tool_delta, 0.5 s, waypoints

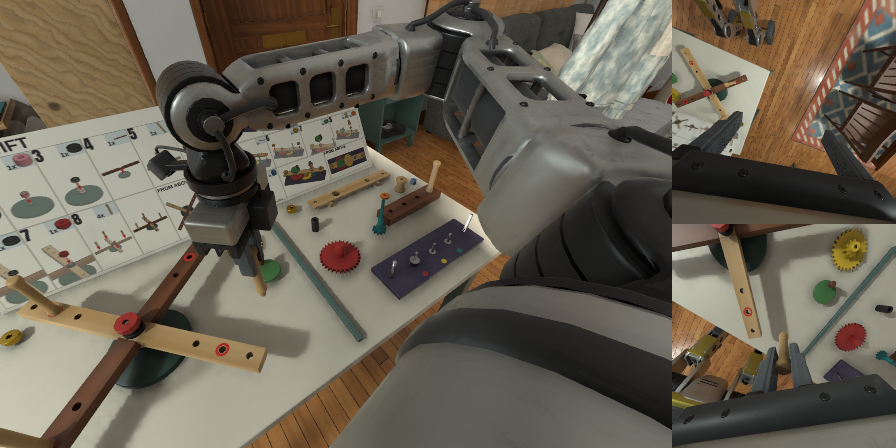R -116 303 245, 0 100 0, 13 0 99, 17. L -499 -41 -156, 0 100 0, -71 0 -71, 110. Base. Head -45 44. Camera 505, 0 69 72, 100 0 0

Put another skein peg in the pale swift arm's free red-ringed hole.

R550428529500500500483 L500500500500500500500 B500500500 E501500
